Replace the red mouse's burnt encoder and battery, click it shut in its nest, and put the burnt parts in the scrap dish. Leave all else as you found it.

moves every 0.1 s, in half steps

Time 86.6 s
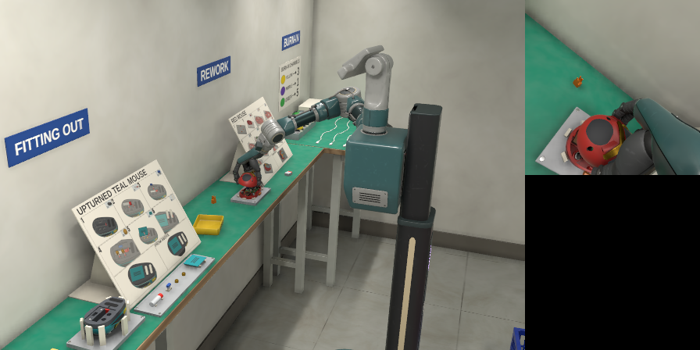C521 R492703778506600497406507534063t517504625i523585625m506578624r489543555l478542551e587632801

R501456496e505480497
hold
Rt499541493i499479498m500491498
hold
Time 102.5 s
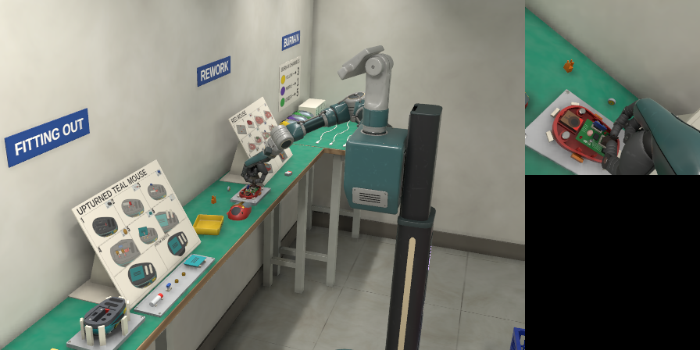C521 R497710786500600499406501534000t518536606i519557608m507545563r490542556l478542551e596637803

R500482500
R494466492
R488444478500498500500
R474442453499494502500
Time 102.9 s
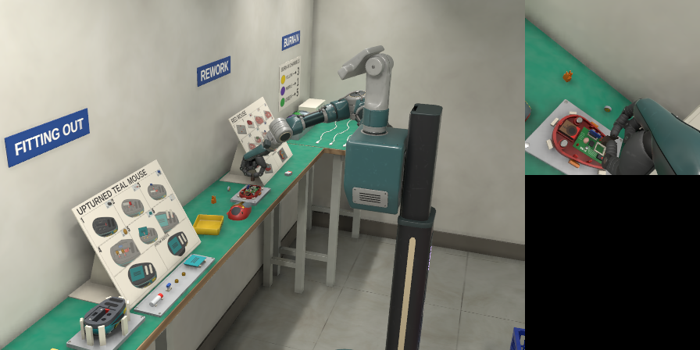C521 R495702783500600499406500533000t518536606i519557608m507545563r490542556l478542551e596635803

R461464428500492500500e446474492
R451486412500492500500e424476488
R449496405500490500500e416480481
R451502406500490500500e417486477
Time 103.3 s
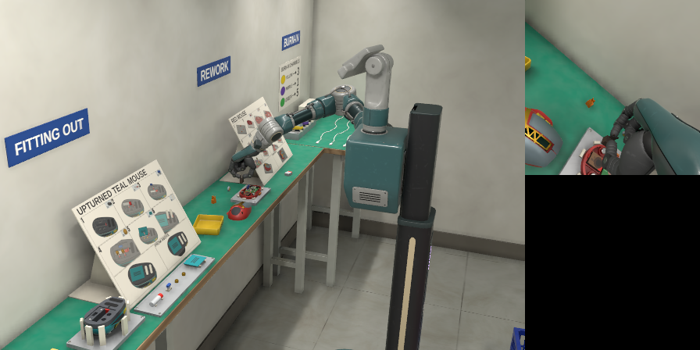C521 R485699765500600498403501526000t518536606i519557608m507545563r490542556l478542551e581630800

R450500408502490501500e418488474
R450500408499490502500t501514492i503483488r499501499e416492467
R449500405499490502500e419496463
R449500405500490500500e419496457
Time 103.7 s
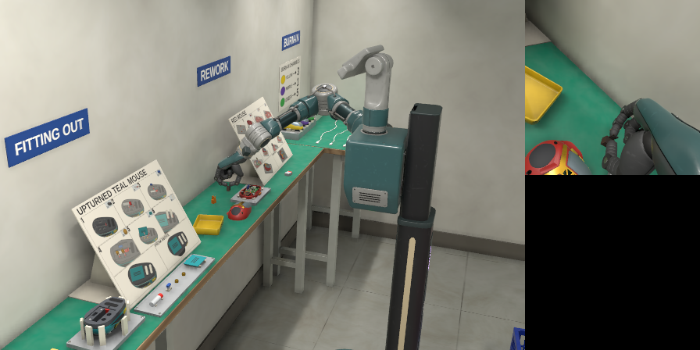C521 R474699745500600499402500519000t518536606i520557608m507545563r490543556l478542551e563628793

R450502408500490500500e421496451
R452502409499490502500e426500449
R453504407499490502500e427508445
R458510410500492500500e433510445
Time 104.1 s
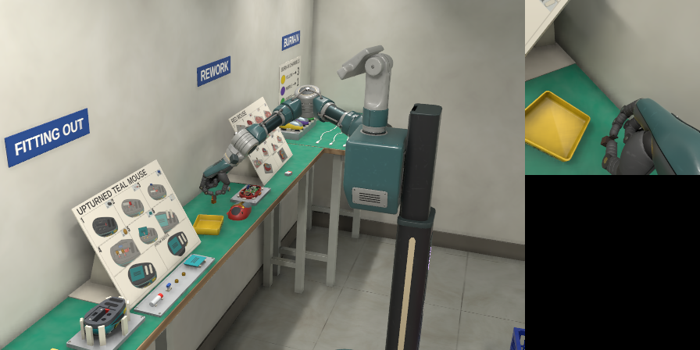C521 R463700726500600499401501512000t518536606i520557608m507545563r490543556l478542551e546627782

R468518419500492500500e443512447
R480516440
hold
R500500494
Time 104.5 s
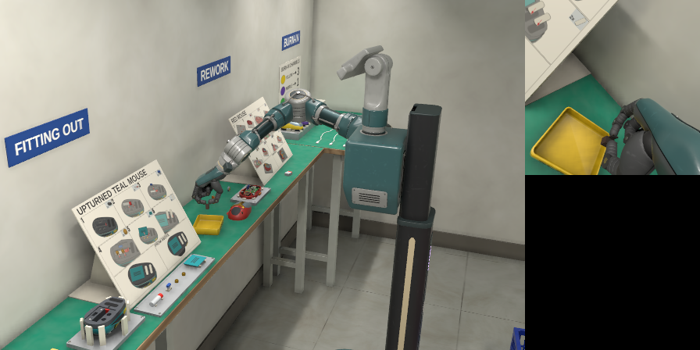C521 R459703716501600499400501509000t518536606i520557608m507545563r490543556l478542551e537629773

hold
hold
R504534495502498501500
R505564491
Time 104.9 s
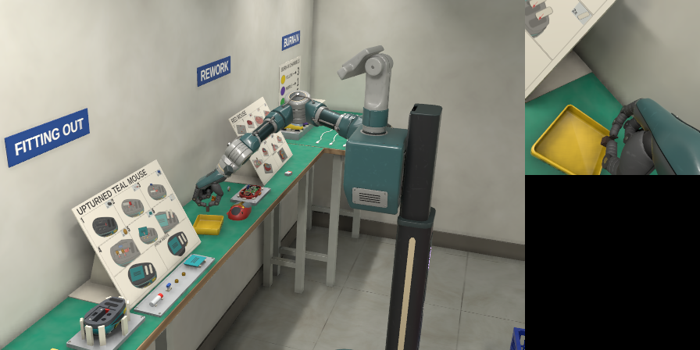C521 R460708716500600499400501508000t518536606i520557608m507545563r490543556l478542551e537631773

R504566493
R503544497
R503522497e498510499
Re495500494
